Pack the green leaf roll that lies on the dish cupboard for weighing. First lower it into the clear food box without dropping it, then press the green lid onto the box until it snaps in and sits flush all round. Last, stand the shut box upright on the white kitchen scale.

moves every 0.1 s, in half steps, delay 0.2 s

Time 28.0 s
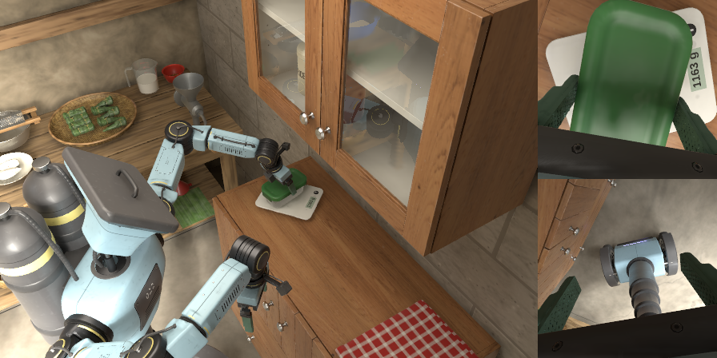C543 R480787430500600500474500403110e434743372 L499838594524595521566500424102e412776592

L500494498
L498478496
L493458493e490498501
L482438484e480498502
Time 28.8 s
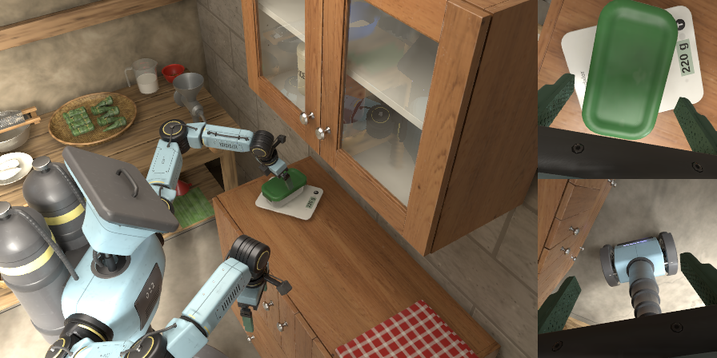C543 R481787430500600500474500403110e434742372 L494824590524595521565500424110e408775593

L467460472
L482480484500500500500
hold
L500500500
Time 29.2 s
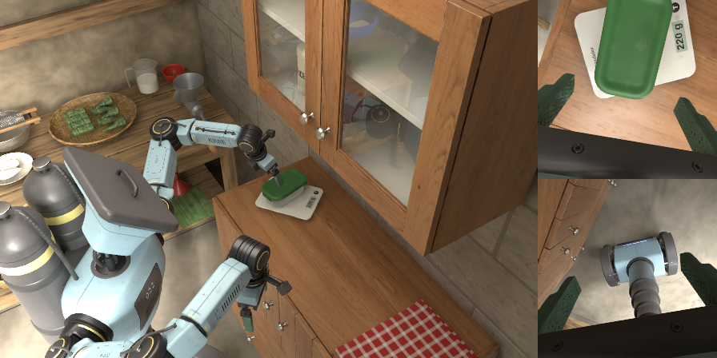C543 R481787430500600500474500403110e434742372 L486813583525595520565499424110e402772593

hold
hold
hold
hold
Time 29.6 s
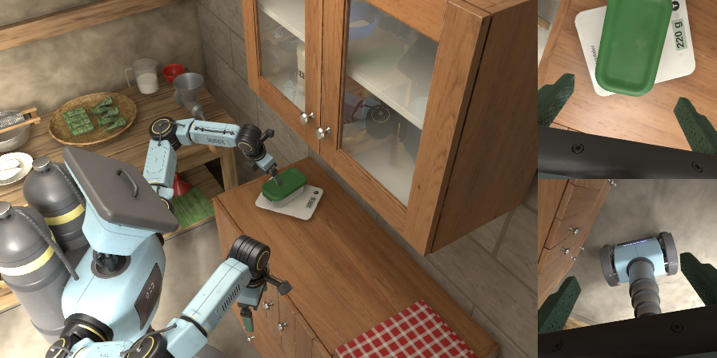C543 R481787430500600500474500403110e434742372 L486813583525595520565499424110e401772593

hold
hold
hold
hold
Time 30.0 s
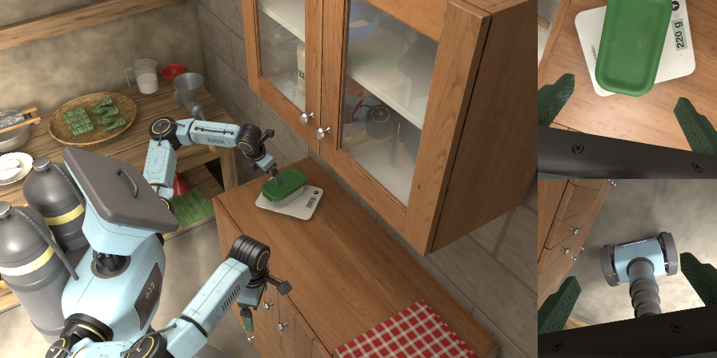C543 R481787430500600500474500403110e434742372 L486813583524595520565499424110e401772593

hold
hold
hold
hold
